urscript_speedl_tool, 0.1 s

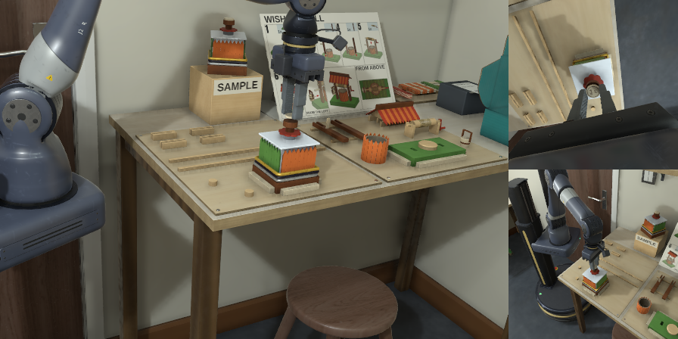R 102 353 1143, -1 100 0, 55 0 -83, 25. Base. Camera 507, 3 39 92, 100 -7 0

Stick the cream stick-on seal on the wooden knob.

speedl(in_tool([-0.003, 0.001, 0.025, 0.00, 0.00, 0.00]), a=5)
rq_move(220)
set_base([0.000, 0.000, 0.00])
